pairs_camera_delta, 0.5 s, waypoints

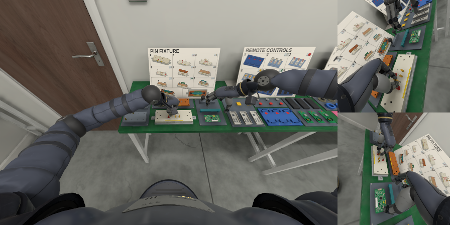R 243 -28 570, 0 61 79, -83 -45 35, 74, tips 15 2 125, 23 91 125, 7 91 125, -10 40 66, -22 39 59. L 19 4 613, 0 62 79, -70 56 -44, 0, tips 16 -37 125, 16 -55 126, 6 -45 62, -11 -43 56, -22 -42 51. Base. Head 0 52. Camera 1348, 0 -62 -79

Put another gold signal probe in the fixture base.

R: position x=+0 y=+0 z=+0 grip=-1 thumb thumb_x=+0 thumb_y=+0 thumb_z=-1 index index_x=-1 index_y=+0 index_z=+0 middle middle_x=+0 middle_y=+0 middle_z=+0 ring ring_x=+0 ring_y=+0 ring_z=+0 little little_x=+0 little_y=+0 little_z=+0 | L: position x=-1 y=+6 z=+8 rotation rx=+2.4 ry=+0.6 rz=-0.5 thumb thumb_x=+2 thumb_y=-10 thumb_z=-3 index index_x=+2 index_y=+10 index_z=-3 middle middle_x=+0 middle_y=+0 middle_z=+0 ring ring_x=+0 ring_y=+0 ring_z=+0 little little_x=+0 little_y=+0 little_z=+0 | base forward=+0 left=+0 turn_left=+0.0 | head pan=-0.1 tilt=+0.0
